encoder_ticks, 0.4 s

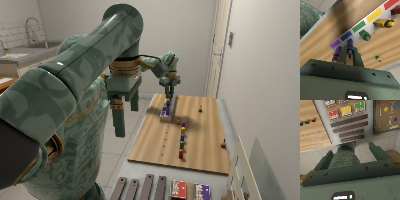R joints 156 40 -87 107 -96 139 -157, 377 -164 341, 0 0 -100, 0 -100 0, 110. L joints 84 87 -48 115 149 -137 32, 423 446 129, 0 0 -100, 76 66 0, 18. Torso joints 169. Base. Camera 512 -562 590, -18 88 -43, 98 19 -1
3818,2501,1054,3269,961,3628,267,110,3003,3037,1502,3356,3742,487,2407,18,169,0,0,2048

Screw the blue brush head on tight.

3818,2501,1054,3269,961,3628,267,110,3004,3036,1502,3355,3743,485,2408,44,169,0,0,2048
